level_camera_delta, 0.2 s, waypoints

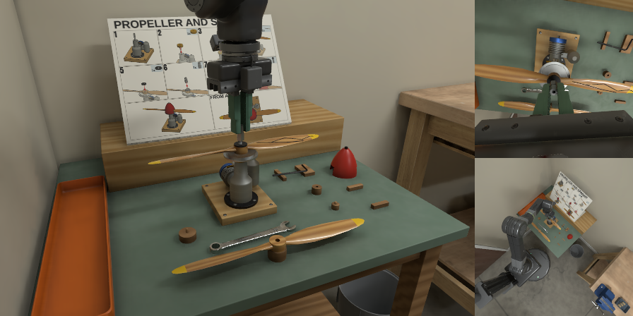R 3 213 607, 0 100 0, 83 0 56, 11. Base. Camera 396, -1 42 91, 100 1 0

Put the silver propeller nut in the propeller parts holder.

R500498500500500500489 B500500500
